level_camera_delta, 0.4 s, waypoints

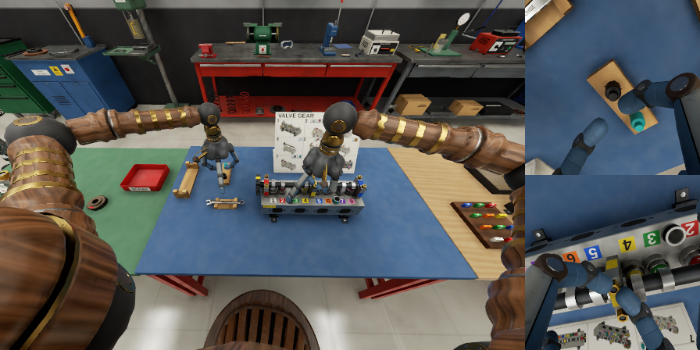R 201 526 410, 1 100 0, -49 0 87, 8, tips 0 -13 163, 123 0 174, 5 14 163, -128 0 172. L -191 608 577, 0 100 0, -99 0 -16, 24, tips 0 22 163, 146 0 158, 0 -22 163, -146 0 158. Base. Head 10 48. Camera 689, 0 75 66, 100 0 0

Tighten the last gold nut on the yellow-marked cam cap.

R499499499500500500502t500498500i500500501m500501500r499500499 L500500500500500500499t500500500i500500500m500500500r500500500 B500500500
